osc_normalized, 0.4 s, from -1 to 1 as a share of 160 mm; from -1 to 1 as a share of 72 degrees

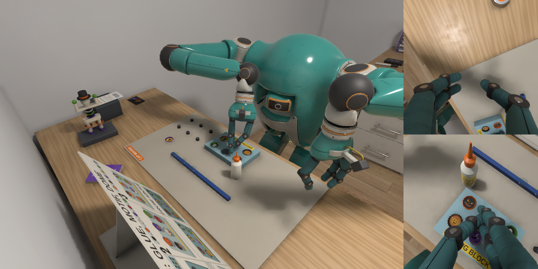R 405 43 55, 36 21 -91, 64 -77 8, 0, tips 0 18 141, 12 21 157, -12 21 158. L 428 319 117, 0 0 -100, 89 -45 0, 34, tips 0 26 146, 12 -25 147, -12 -25 147. Base. Camera 880 442 557, -51 -63 -59, -75 66 -5

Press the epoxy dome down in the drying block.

[0.001, -0.001, -0.013, 0.000, 0.000, 0.000, 1.00, 0.000, -0.013, 0.021, 0.000, 0.000, 0.000, 0.000, 0.000, 0.000, 0.000, 0.000, 0.000, 0.000, 0.000, 0.000, 0.45, 0.000, 0.000, 0.000, 0.000, 0.000, 0.000, 0.000, 0.000, 0.000, 0.000, 0.000, 0.000]
